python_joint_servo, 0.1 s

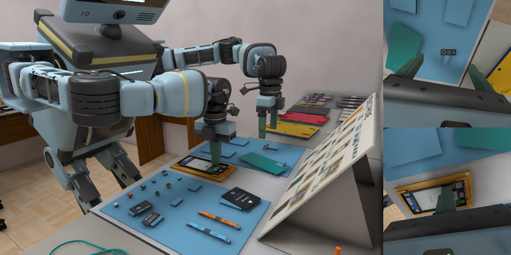R joints 117 8 -92 84 85 -86 166, 515 22 778, 0 0 -100, 100 0 0, 0. L joints 132 36 -106 83 -82 80 -135, 598 230 821, 0 0 -100, 0 100 0, 100. Torso joints 311. Base. Camera 855 -558 1098, -56 77 -31, 82 58 -5
right.servo_j([2.051, 0.141, -1.611, 1.461, 1.479, -1.503, 2.901])
right.gripper.move(0.000)
left.servo_j([2.296, 0.631, -1.844, 1.448, -1.427, 1.402, -2.355])
left.gripper.move(0.100)
torso.move(0.311)
base.move(0.000, 0.000, 0.000)

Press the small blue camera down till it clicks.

right.servo_j([2.031, 0.142, -1.622, 1.459, 1.463, -1.489, 2.900])
left.servo_j([2.295, 0.629, -1.844, 1.442, -1.426, 1.402, -2.359])
